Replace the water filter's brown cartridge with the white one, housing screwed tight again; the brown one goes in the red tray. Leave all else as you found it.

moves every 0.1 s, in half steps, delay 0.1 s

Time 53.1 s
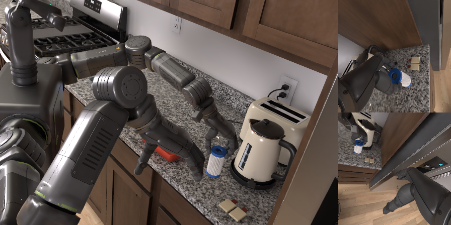C530 R510604377500600500599500516096t515488623i521606624m504606625r487607622l472604602e456604320 L557648456500600501402500522041t516481624i521425626m503425625r487431622l472430609e483595524

L496490501
hold
hold
hold
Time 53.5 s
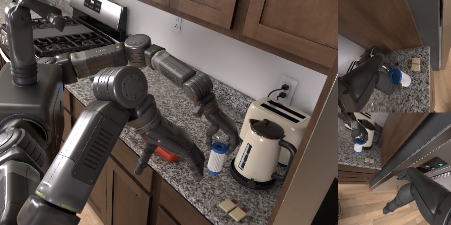C530 R510604377500600500599500516096t515488623i521606624m504606625r487607622l472604602e456604320 L557645456500600501402500522041t515481624i521425626m504425625r487431622l472430609e483594523

hold
hold
L497498505
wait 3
L498496501 B500500504
B500500516
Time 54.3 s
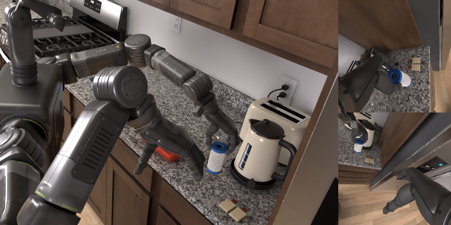C530 R510604378500600500599500516096t515488623i521606624m504606625r487607622l472604602e456604320 L557645456500600501402500522041t515481624i521425626m504425625r487431622l472430609e483594524

B500500533
B500499548
B500499559
B500499565
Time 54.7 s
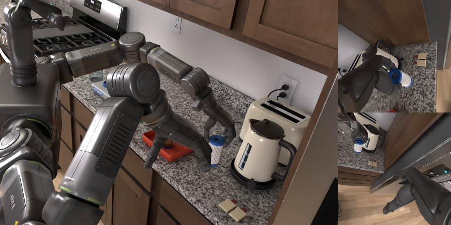C530 R516604386500600500597500525096t515488623i521606624m504606625r487607622l472604602e467604325 L556645469500600501401500513041t515481624i521425626m504425625r487431622l472430609e476594530

B500500566
L496498501 B499500563
B499500555
B500499543
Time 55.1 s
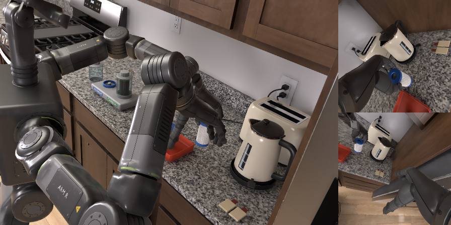C530 R526604408500600500590501543096t515488623i521606624m504606625r487607622l472604602e491604338 L549645496500600500400500494041t515481624i521425626m504425625r487431622l472430609e459594540

B500499527
hold
hold
hold
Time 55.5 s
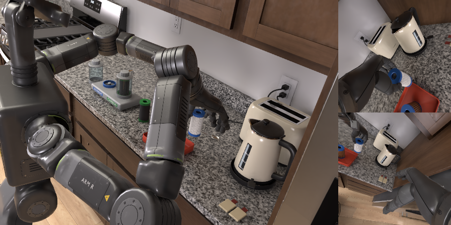C530 R529604418500600499586501551096t515488623i521606624m504606625r487607622l472604602e500604345 L544646508500600500401500485041t515481624i521425626m504425625r487431622l472430609e451594544

hold
hold
hold
hold
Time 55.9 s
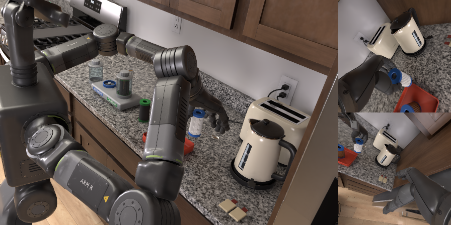C530 R529604417500600500586500551096t515488623i521606624m504606625r487607622l472604602e500604345 L544645508500600501401500485041t515481624i521425626m504425625r487431622l472430609e451594544

hold
L496494501
L493476504500496500500
L488458510500490500500
L471450530500486500500
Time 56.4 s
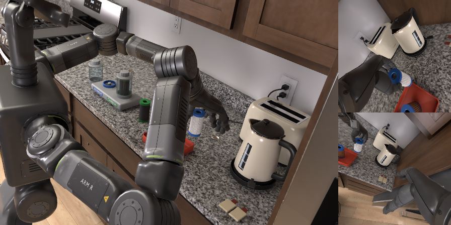C530 R529604417500600500586500551096t515488623i521606624m504606625r487607622l472604602e500604345 L544644508500600501401500484041t515481624i521425626m504425625r487431622l472430609e451594544

L453454552500486500500
L436466572500484500500e442472551
L428476580500484500500t502479495e433476556
L423480584500482500500e428484558
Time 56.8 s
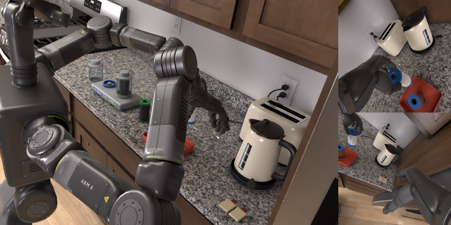C530 R529604417500600500586500551096t515488623i521606624m504606625r487607622l472604602e500604345 L536635517500600501404500474041t515481624i521425626m504425625r487431622l472430609e443588551

L425480583500482500500e426490554
L427480583500482500500e427492547
L425480583501482502500e424494544
L423480584501480502500e424494538
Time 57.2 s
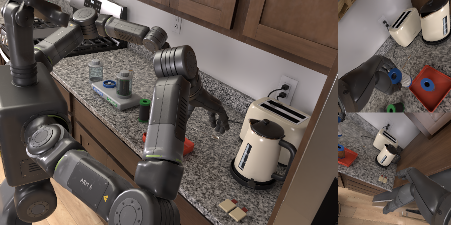C530 R529604418500600500586500551096t515488623i521606624m504606625r487607622l472604602e500604345 L520632535500600500408501461041t515481624i521425626m504425625r487431622l472430609e427586562

L425480583500480500500
L425480583500478500500
L425480583500478500500
L425480583501478502500
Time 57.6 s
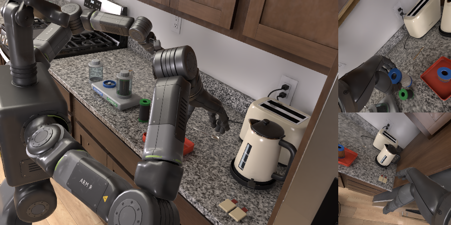C530 R529604417500600500586500551096t515488623i521606624m504606625r487607622l472604602e500604344 L505628553500600501415501448041t515481624i521425626m504425625r487431622l472430609e410586570

L426480585501480502500e426508518
L426480585500478500500e427508514
L425480583500478500500e432510510
L425482583501478502500
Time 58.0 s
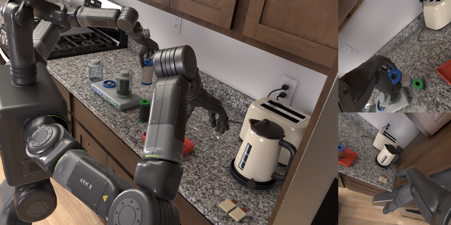C530 R529604418500600500586500551096t515488623i521606624m504606625r487607622l472604602e500604344 L489624571500600501424501435041t515481624i521425626m504425625r487431622l472430609e394588575

L427482583501478502500
L427488583500478500500
L427492583500478500500
L426496585500480500500e450520501
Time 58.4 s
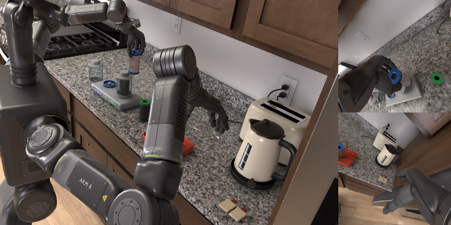C530 R529604418500600500586500551096t515488623i521606624m504606625r487607622l472604602e500604344 L474621588500600500436500423041t515481624i521425626m504425625r487431622l472430609e381593576

L426496585501480502500
L426498585500480500500
L429500582500480500500
L428502580501480502500
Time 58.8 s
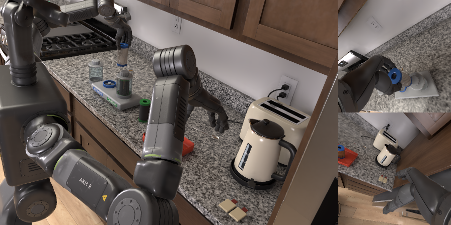C530 R529604418500600500586500551096t515488623i521606624m504606625r487607622l472604602e500604344 L458620607500600500448500415041t515481624i521425626m504425625r487431622l472430609e371598576

L433506577501480502500
L447522560502482499500
L466540540502482499500
L483568520501484502500e482516497
